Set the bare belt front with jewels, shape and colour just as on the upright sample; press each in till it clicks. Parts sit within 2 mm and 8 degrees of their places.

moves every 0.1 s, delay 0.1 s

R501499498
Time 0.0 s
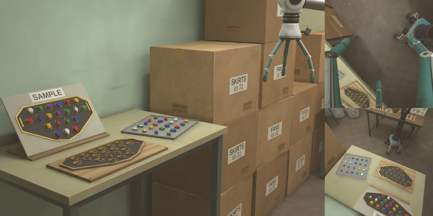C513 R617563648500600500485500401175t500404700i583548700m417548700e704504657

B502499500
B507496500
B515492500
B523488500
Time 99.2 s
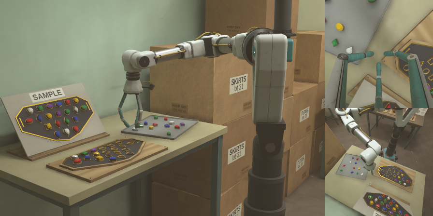C513 R469625706500600500459499409033t500477699i519511699m480511700e558539729

R539499573501492500500
R539499574501492500500
R539499574500492500500
R538498574500492500500
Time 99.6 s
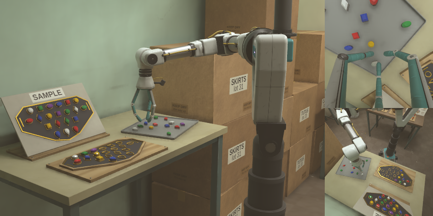C513 R481625731500600500468500405033t500477699i519511699m480511700e573537733

R538498574501492500500
R539498573501491500500
R537500569501491500500
R533504562501492500500
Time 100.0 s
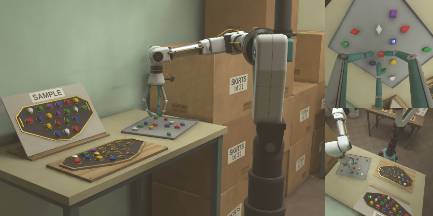C513 R494625755500600499477499403033t500477699i519511699m480511700e583536734

R526510548501493500500
R519516533501493500500
R511515519
R506510509
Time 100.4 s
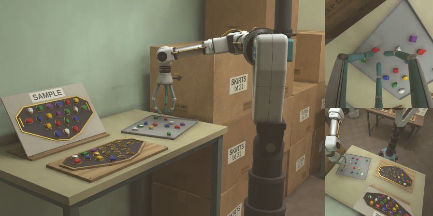C513 R503628773500600499486499401033t500477699i520511699m480511700e586536734

hold
hold
hold
hold
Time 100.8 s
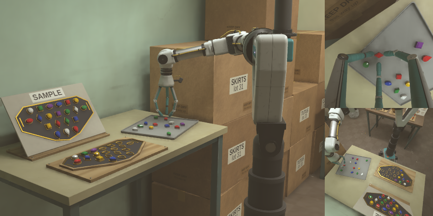C513 R504631776500600500488500401033t500477699i520511699m480511700e585537734

R501505498500499500500
R501511498500498500500
R501514498
R501512498e492501500
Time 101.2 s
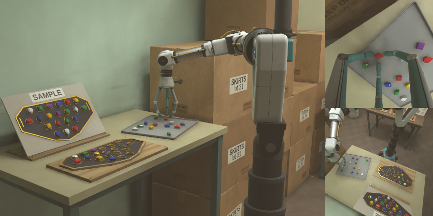C513 R504633776500600500490500401033t500477699i520511699m480511700e585537734

R501507498
hold
hold
hold
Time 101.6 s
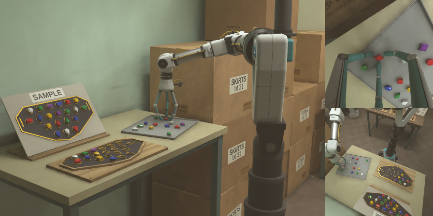C513 R504636776500600500490500401033t500477699i520511699m480511700e584537734

hold
Rt500502500i498499500m503499500
Rt500508500i493496500m507496500
Rt500511500i490494500m510494500
Rt500501499i498499499m503498499
Rt500505498i493496497m508495497
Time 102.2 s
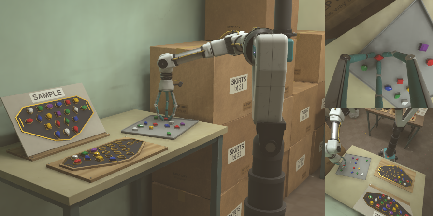C513 R504636776500600500490500401018t500485699i514508699m486508700e584537734

Rt500506498i492496497m509495496
hold
Rt500505499
Rm509495497
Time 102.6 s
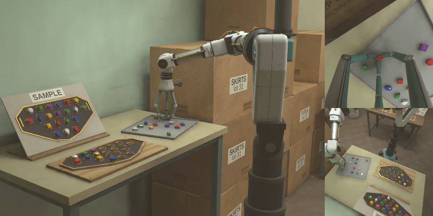C513 R504636776500600500490500401016t500486699i512507699m487507699e584537734

hold
hold
R501485498
R499473494500499500500
R493466480500497500500
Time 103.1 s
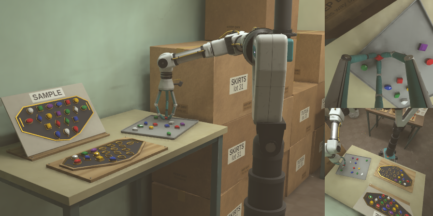C513 R504634776500600500490500400016t500486699i512507699m488508699e584537734

R487469462500495500500
R479478442500494500500
R474487429500493500500
R471494421500493499500
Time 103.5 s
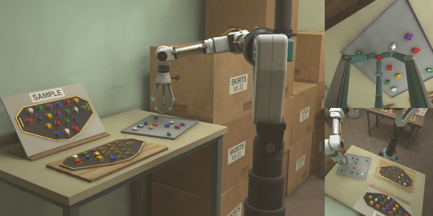C513 R499625763500600500495500400016t500486699i512507699m488507699e586535734

R470497417500493500500i492498497m508495497
R470498416500493500500
R470499416500493500500e470503497
R470498416499493500500
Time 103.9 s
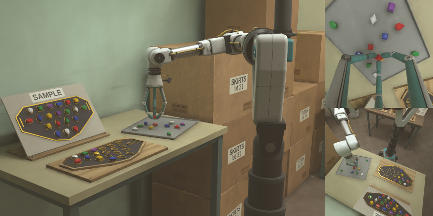C513 R489625737500600501503501400015t500486699i512507698m487507699e581536734

R469498416499493500500
R470499416499493500500
R470499416500493500500
R470499416499493500500e450507485
